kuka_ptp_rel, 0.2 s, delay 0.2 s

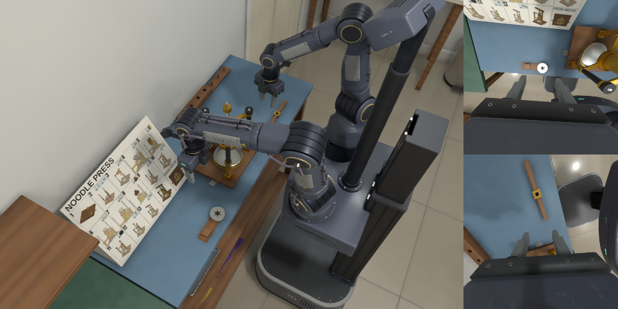R joints -62 28 -57 116 4 51 111, 377 -151 956, 0 -1 -100, -96 27 0, 47. L joints -21 6 -29 97 -17 76 -4, 397 323 1070, 0 0 -100, 0 -100 0, 60. Torso joints 499. Base. Camera -28 857 2077, 29 -51 -81, -87 -48 -1

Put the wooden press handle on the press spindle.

R: PTP_REL {A1 9.83, A2 1.58, A3 4.31, A4 3.10, A5 0.67, A6 -8.06, A7 -10.29}
